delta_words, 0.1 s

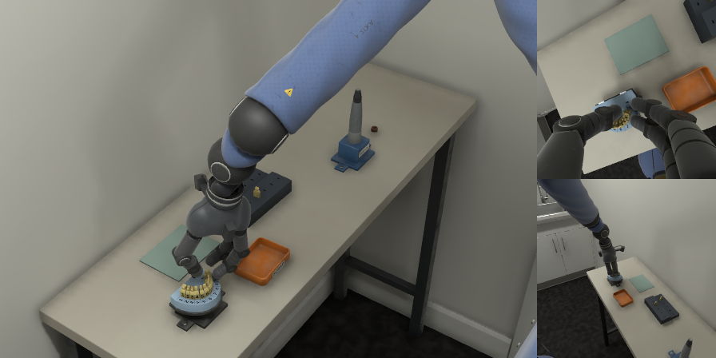R -111 1034 1072, -20 97 12, 89 13 45, 13, tips 0 -19 177, 15 16 178, -15 17 178. Base. Camera 1126, 0 62 79, 100 0 0

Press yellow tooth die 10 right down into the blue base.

R right 2 up 8 away 3 tipnear 6 cw 1 open 1t500500500i500501501m500500500 B500500500
